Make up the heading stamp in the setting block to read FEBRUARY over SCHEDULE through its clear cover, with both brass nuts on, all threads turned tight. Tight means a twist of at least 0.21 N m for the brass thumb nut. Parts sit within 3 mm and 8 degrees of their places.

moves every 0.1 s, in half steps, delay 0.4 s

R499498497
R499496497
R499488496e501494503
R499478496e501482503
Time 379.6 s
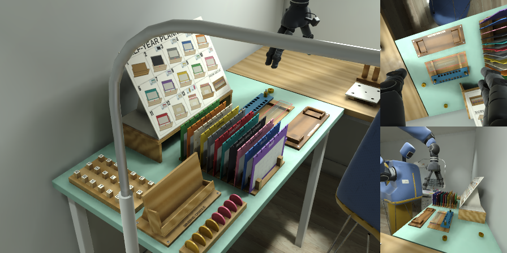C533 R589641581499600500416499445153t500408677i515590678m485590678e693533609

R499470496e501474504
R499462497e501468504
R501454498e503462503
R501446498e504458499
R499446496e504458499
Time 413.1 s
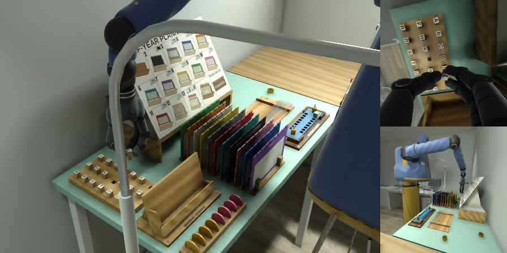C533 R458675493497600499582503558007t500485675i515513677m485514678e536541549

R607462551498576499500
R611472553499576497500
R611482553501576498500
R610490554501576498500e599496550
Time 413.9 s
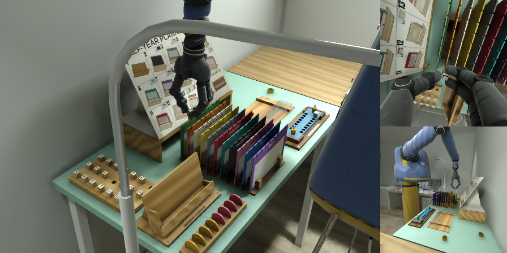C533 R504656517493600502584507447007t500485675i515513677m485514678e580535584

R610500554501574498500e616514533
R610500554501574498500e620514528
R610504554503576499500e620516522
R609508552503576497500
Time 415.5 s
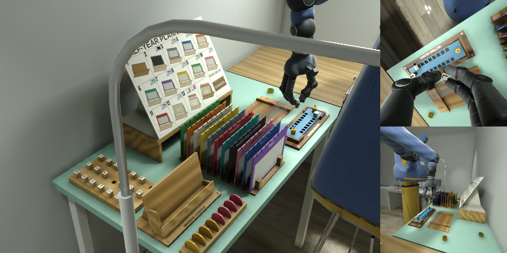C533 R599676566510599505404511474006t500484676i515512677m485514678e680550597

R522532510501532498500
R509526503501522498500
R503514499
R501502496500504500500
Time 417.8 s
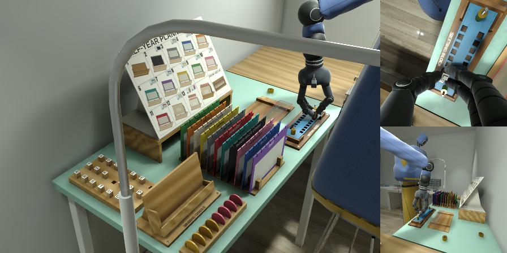C533 R616693575517599495407517531006t500485676i515512677m485514678e696559592

hold
hold
R501496498
hold
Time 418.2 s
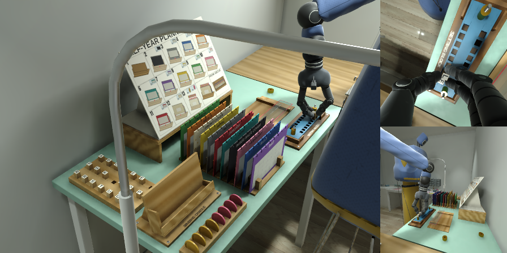C533 R616695575517599496407517531006t500485676i515511677m485514678e696559592

hold
hold
Rt500502499m500497499
Rt500500499i500500501m500499500
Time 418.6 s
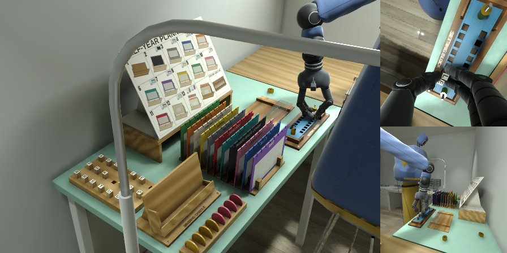C533 R616695575517599496407517531006t500485676i515511677m485514678e695559592

Rt500498500i500502500m500502500
Rt500497500i500503500m500503500
Rt500496501i500505500m500504500
Rt500497500
Ri500503500m500503500
Rt500499500i500503501m500501500
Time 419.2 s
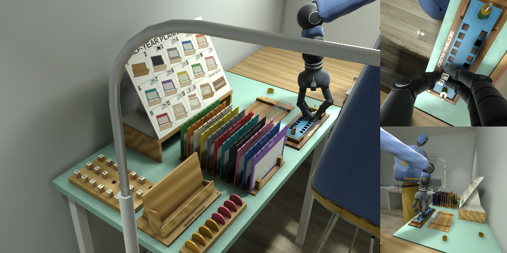C533 R616695576517599496407517531007t500484676i515512677m485515679e695559592

R499488496t500498500i500504500m500502499
R499470496
R485454488500488500500i500502500
R461446471500468500500m500501500e466476513
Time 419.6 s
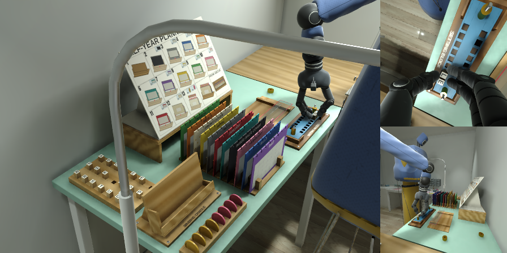C533 R616695576517599496407517531015t500480676i515516677m485519679e695559592

R436442454499448502500e434470523
R417440442499432502500e409466529
R409438435501424503500i500501500
R407436435501422503500
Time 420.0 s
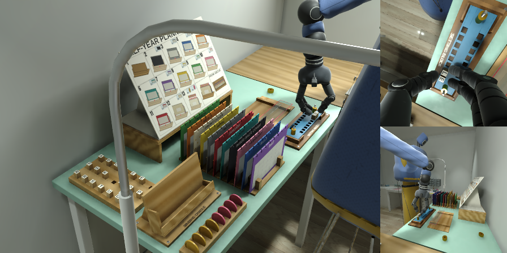C533 R615690575516599496405517528019t500478676i515520677m485520678e696558592

R411436434499424502500e392464516
R410438436497424501500e392458510
R407446435497422501500e390460505
R402456431496420501500e386466499
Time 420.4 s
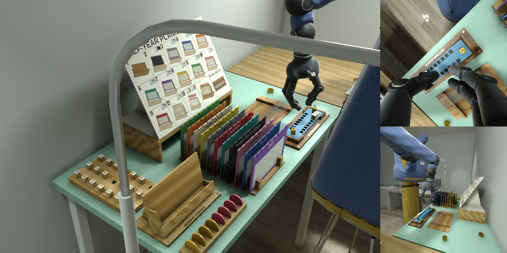C533 R595675561513599506405515472020t500478676i515520678m485520678e669548599

R398468429496422501500e385476495
R394482428497422503500e385488488
R395492426495422502500e389496483
R395496426496422501500e395500484
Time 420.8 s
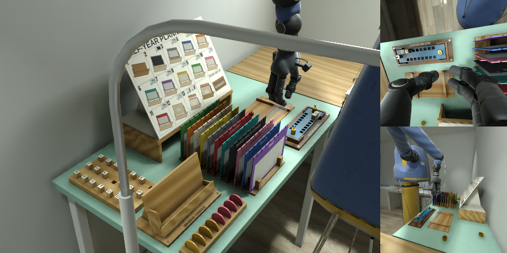C533 R574663547507599512438513423020t500478676i515521678m485520678e641538600

R396496429496422501500e398502476
R396496429497424501500e403504474
R394498428495424502500e411506470
R394498428496422501500e412504466
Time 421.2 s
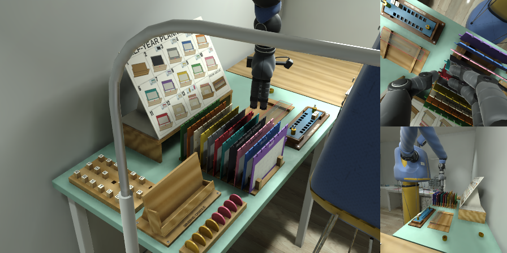C533 R553659533501599512486512402020t500478676i515521678m485520678e619536597

R394498428497422501500e412504462
R393500430497424501500e415506459
R393506430498422499500e411506451
R393514430498420499500e410512444
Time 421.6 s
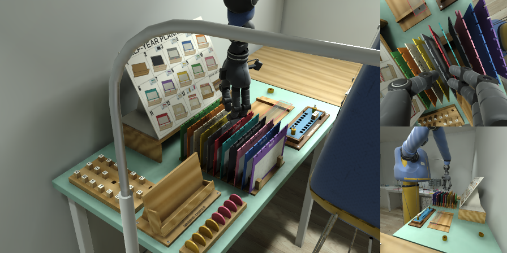C533 R527659515495600507552508415020t500478676i515521678m485520678e587535587

R395522430498422499500e414516444
R397528433498424499500e414518437
R398534434500424500500e414518431
R400540434500422500500e413520422
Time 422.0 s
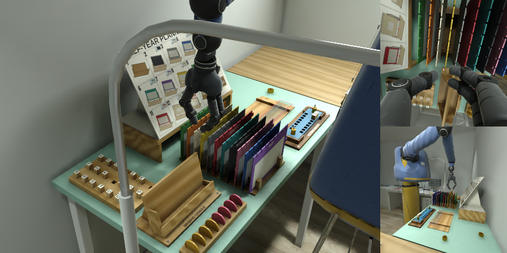C533 R506660502494600503588507453020t500478676i515521678m485520678e570535578

R402550437500422500500e415524416
R405560438502422501500e419524411
R412562443502426501500
R424558451502434501500
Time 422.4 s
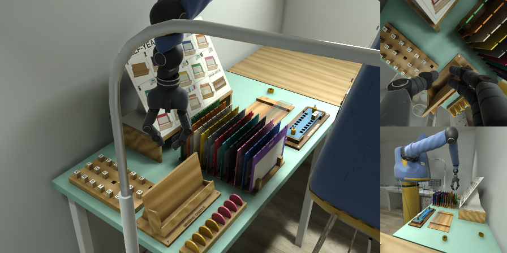C533 R480668484497600499598504519020t500478676i515521678m485520678e544539557

R438552461502444501500
R449544469501454503500
R465536479501464503500
R484528492501476503500
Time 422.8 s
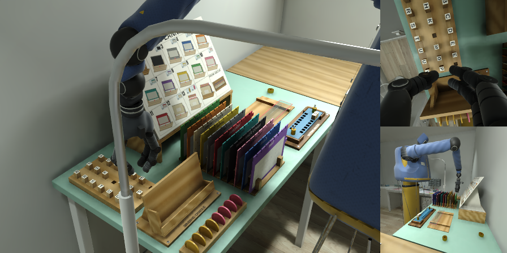C533 R462679472499600499576501566020t500478676i515521678m485520678e530542541

R496518501501486503500
R499506502
hold
hold
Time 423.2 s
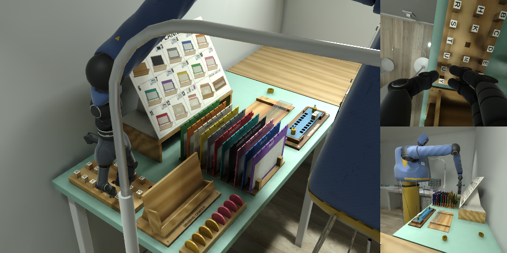C533 R450690464500600499546500589020t500478676i515521678m485520678e520547526

hold
hold
hold
R503500499
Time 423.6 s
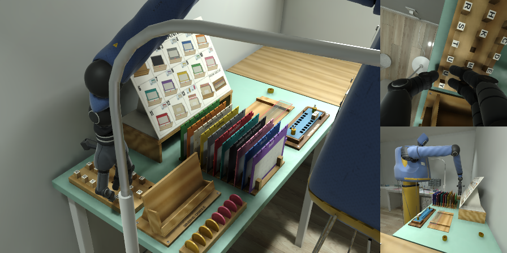C533 R449692464500600500540500591020t500478676i515521678m485520678e519548525

hold
R503498499
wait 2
R503508499
R503518499
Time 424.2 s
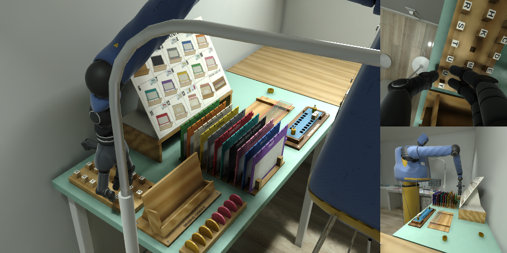C533 R449692464499600500541500591020t500478676i515521678m485520678e519548525

R501522498500498500500
R503518499t500504500i500497500m500497500
R503510499i500496500m500496500
R501504498t500504500m500496500
Rt500504500i500496500m500496500
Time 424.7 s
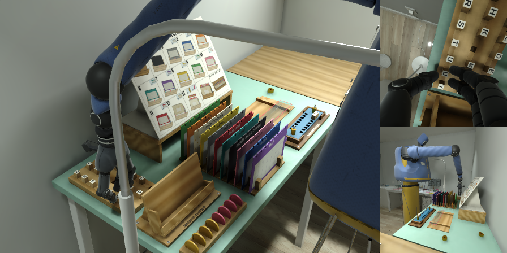C533 R449695464499600500541500591020t500478676i515521678m485520678e519550525

Ri500496500m500496500
R502484501t500501500i500499500m500499500
R502468501500502500500t500504498i500497499m500497499
R508456503500512500500
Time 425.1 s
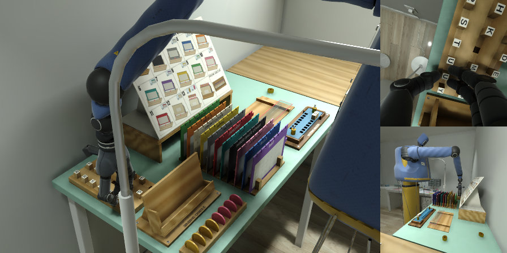C533 R449698464500600500540500592013t500482676i515518678m485517678e519552524

R517450506500526500500t500505499i500497499m500496499
R539440522499546502500t500503499
R566434541497562501500
R582432551496568501500t500503499m500495498e567478596
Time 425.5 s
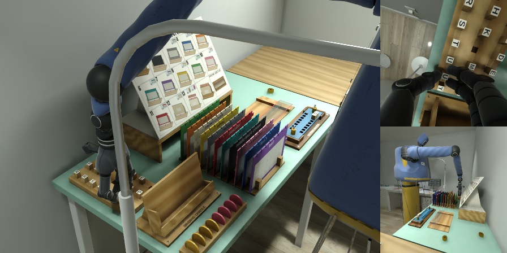C533 R450693465499600500542500591008t500485676i515515677m485515678e520548526

R590434556498574499500e576476597
R594438557498576499500e579482592
R596444558498576499500
R595448560498576499500
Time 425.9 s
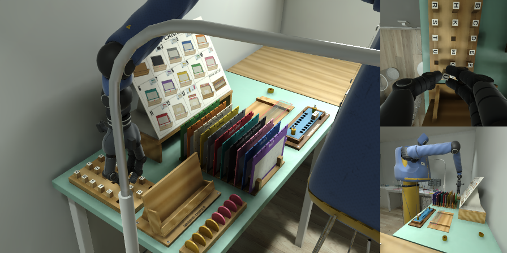C533 R458682470498600499568502573006t500486676i515513677m485515678e528544538

R598452559498574499500
R600454559500576500500e590482569
R599460561501576498500e590482562
R601468562501576498500e597488562
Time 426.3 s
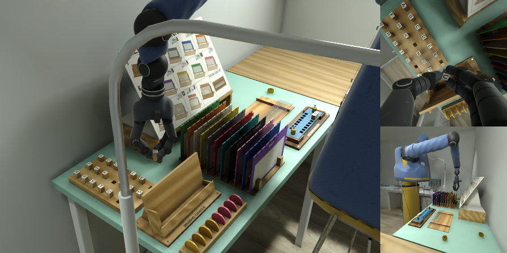C533 R478668483495600499597505524006t500486676i515513677m485515678e546539560

R605478563500576500500e599486555
R605488563502576501500e593462542
R607496564503576499500e593466538
R607498564501576498500e604488542
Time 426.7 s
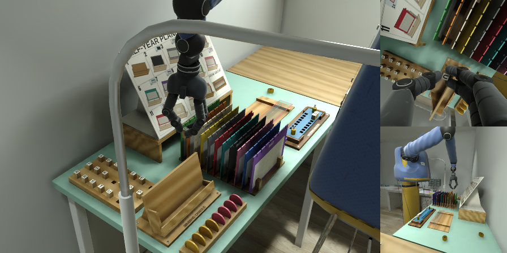C533 R503657499493600501592507460006t500486676i515513677m485515678e572535579

R606500566501576498500e610504542
R604500565503574499500e610506537
R603500563503574499500e614508532
R605500563503576497500e618508527
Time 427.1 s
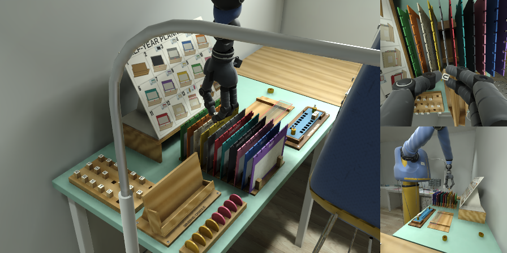C533 R523656512493600505560508421006t500486676i515513677m485515678e588529587

R604502565503576497500e620504520
R602510564503576497500e617490512
R599522561503576497500e616498510
R597536560503576497500e616526508
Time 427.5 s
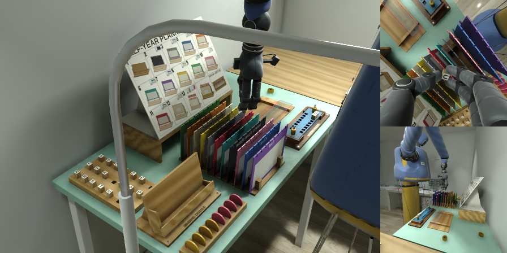C533 R546656528496600508506509401006t500486676i515513677m485515678e614529595

R594546559501576496500e618544504
R592552558501576496500e617550500
R590554556503574497500e615550494
R590554556503572497500e617550487
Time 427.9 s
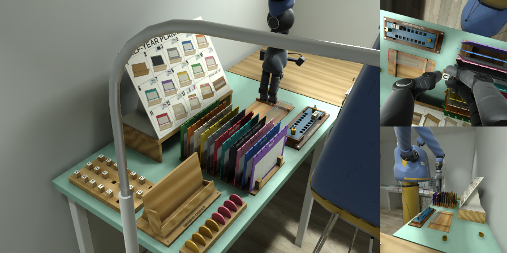C533 R570659543502599510450510414006t500486676i515513677m485515678e640529598

R589552555501572496500e616552480
R580546550501566496500e606556477
R569542544503558497500e594544476
R552542532503550497500
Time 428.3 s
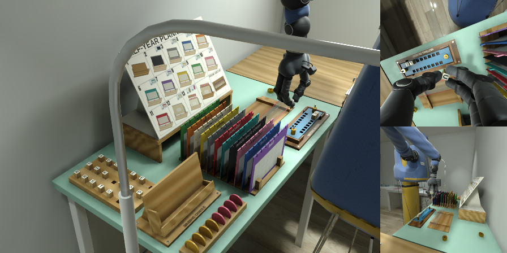C533 R591671557509599506411511457006t500486676i515513677m485515678e666539598

R533538520501540498500
R516532510501528498500
R506524502503518499500
R501512498502510501500e510514497
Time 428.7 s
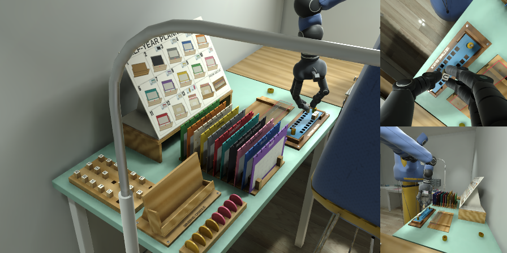C533 R609683569514599500401514507006t500486676i515513677m485515678e689550594

Re515512495
hold
hold
hold
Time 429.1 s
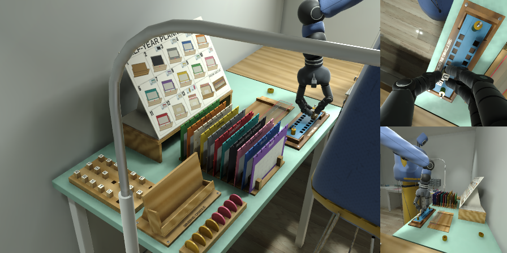C533 R614691572515599497406515530006t500486676i515513677m485515678e693554593

hold
hold
R498496495
hold
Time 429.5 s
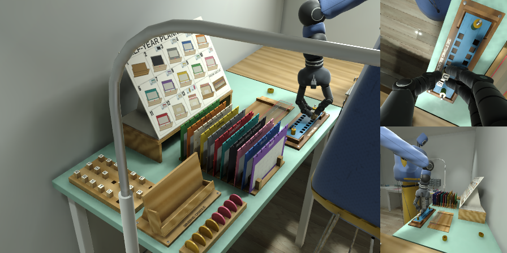C533 R614691572514599497406514532006t500486676i515513677m485515678e694555592

hold
hold
R501504498
R503508499502498501500
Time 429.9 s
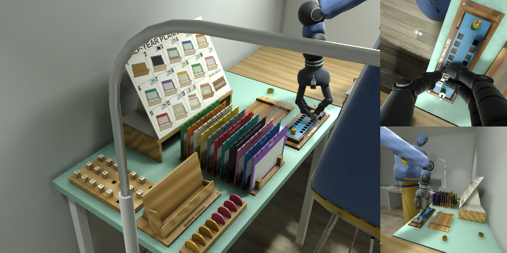C533 R614691572514599497406514532006t500486676i515513677m485515678e694555592

R501508496
R501506496
R501506498
R501506498
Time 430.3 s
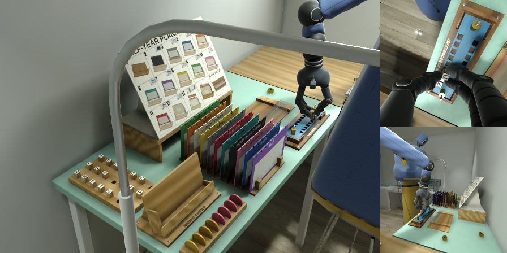C533 R614692572514599497406514531006t500486676i515513677m485515678e693555593

R501504498
R501504496e507512498
Re507512498
hold
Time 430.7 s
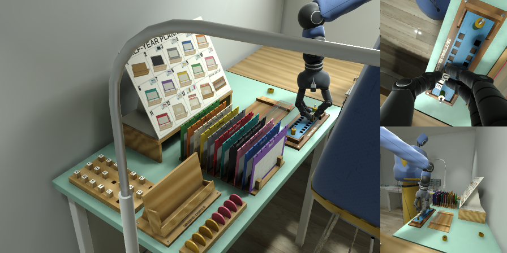C533 R614694572514599498406514531006t500486676i515513677m485515678e693556593

Rt500502499i500501500
R499498497
Rm500497499
Rt500501500i500499500m500499500
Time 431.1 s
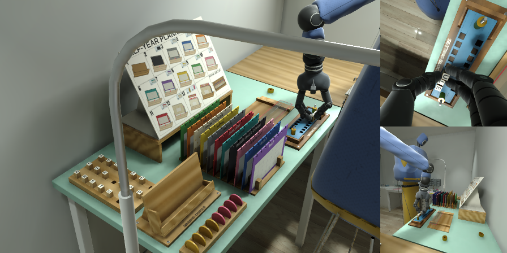C533 R614695572514599498406514531006t500486676i515513677m485515678e693557593

Rt500499500i500501500m500501500
Rt500498500i500502500m500502500
Rt500497500i500504500m500503500
Ri500503500
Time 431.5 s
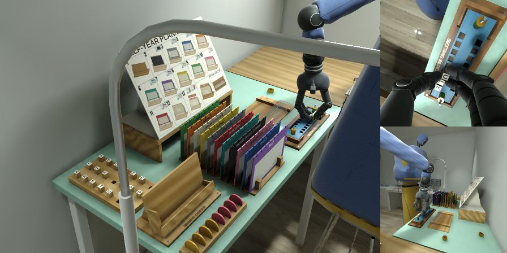C533 R614695572514599498406514531007t500485676i515514677m485515678e693557593

Rt500498500
Rt500498500m500501500
R501494498t500496500i500503501m500502500
R501478498m500502500
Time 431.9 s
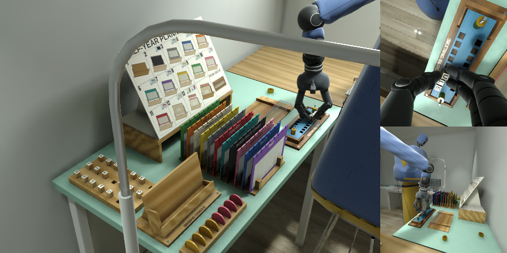C533 R614695572514599498406514531011t500483676i515516677m485517678e693557593

R496462494500498500500i500503501m500502500
R477452481500480500500
R454446469502460501500
R429442455501442503500e426474522
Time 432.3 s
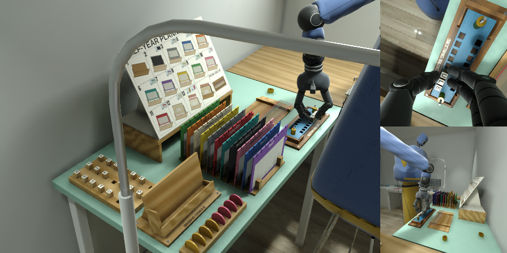C533 R614695572514599498406514531015t500480676i515517677m485519678e693557593

R416438444499428502500e406464526
R413436441499424502500e396458522
R412434443499422502500e398460517
R413436441497422501500e402462512
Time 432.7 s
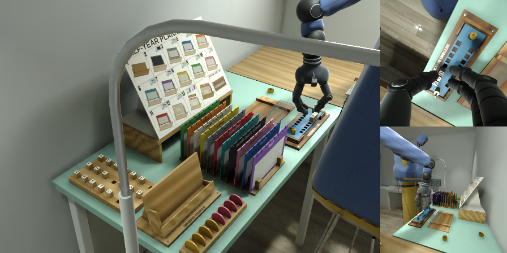C533 R609685569513599501402513516020t500478676i515520678m485520678e690554594

R411440440497422501500e402462507
R405450438497420501500e395464503
R400462434497420501500e390472499
R400478434497422501500e393482496
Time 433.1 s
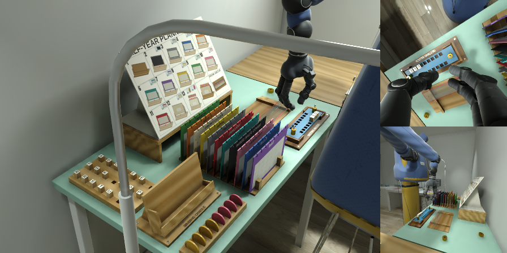C533 R589672557509599508409512459020t500478676i515520678m485520678e666545599

R398488436497422501500e395490492
R396494435496422501500e397496486
R398496434496422501500e402498482
R398496434497424501500e404504478
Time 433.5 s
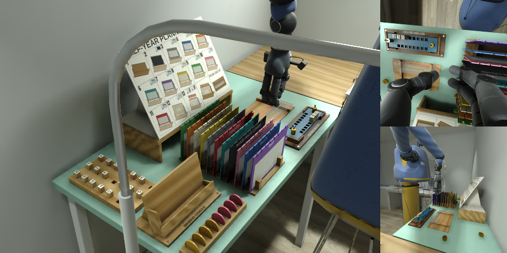C533 R568661543503599510450511414020t500478676i515520678m485520678e639536600

R397496433497424501500e407504475
R397496433497422501500e409500469
R396496435497420501500e411500464
R396498435498422499500e412502462
